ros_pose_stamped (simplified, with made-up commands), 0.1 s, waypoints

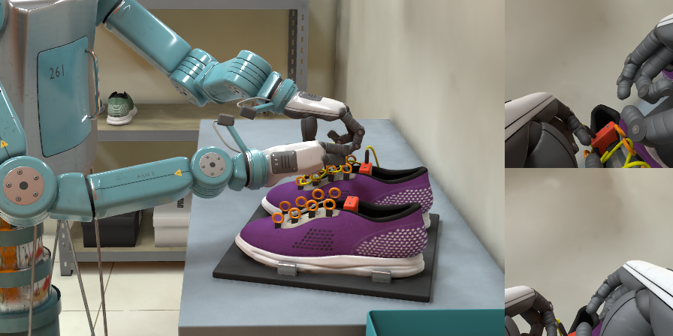R 640 -44 146, 43 88 -21, 89 -36 29, 6, tips 18 32 107, 18 62 108, 6 43 74. L 649 16 123, 42 -1 -91, -91 -4 -41, 5, tips 17 -33 107, 18 -62 108, 6 -43 74. Base. Camera 839 -1374 555, -23 92 -31, 97 25 1
right_pose: {position: {x: 0.6401, y: -0.0441, z: 0.1463}, orientation: {x: -0.591, y: -0.505, z: -0.576, w: 0.251}}
right_gripper: {position: 0.0061}
right_thumb: {thumb_x: 0.0176, thumb_y: 0.0316, thumb_z: 0.1068}
right_index: {index_x: 0.0181, index_y: 0.0619, index_z: 0.1081}
right_middle: {middle_x: 0.0064, middle_y: 0.0434, middle_z: 0.0740}
left_pose: {position: {x: 0.6488, y: 0.0161, z: 0.1226}, orientation: {x: -0.703, y: 0.678, z: -0.157, w: 0.143}}
left_gripper: {position: 0.0051}
left_thumb: {thumb_x: 0.0174, thumb_y: -0.0326, thumb_z: 0.1066}
left_index: {index_x: 0.0181, index_y: -0.0620, index_z: 0.1079}
left_middle: {middle_x: 0.0062, middle_y: -0.0433, middle_z: 0.0740}
base: {forward: 0.0000, left: 0.0000, turn_left: 0.000}

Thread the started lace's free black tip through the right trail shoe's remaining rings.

right_pose: {position: {x: 0.6398, y: -0.0418, z: 0.1467}, orientation: {x: -0.590, y: -0.504, z: -0.575, w: 0.260}}
right_gripper: {position: 0.0060}
right_thumb: {thumb_x: 0.0176, thumb_y: 0.0314, thumb_z: 0.1069}
right_middle: {middle_x: 0.0063, middle_y: 0.0438, middle_z: 0.0733}
left_pose: {position: {x: 0.6482, y: 0.0163, z: 0.1202}, orientation: {x: -0.707, y: 0.675, z: -0.166, w: 0.127}}
left_gripper: {position: 0.0046}
left_thumb: {thumb_x: 0.0172, thumb_y: -0.0324, thumb_z: 0.1066}
left_index: {index_x: 0.0175, index_y: -0.0617, index_z: 0.1079}
left_middle: {middle_x: 0.0062, middle_y: -0.0429, middle_z: 0.0734}
base: {forward: 0.0002, left: 0.0002, turn_left: 0.000}
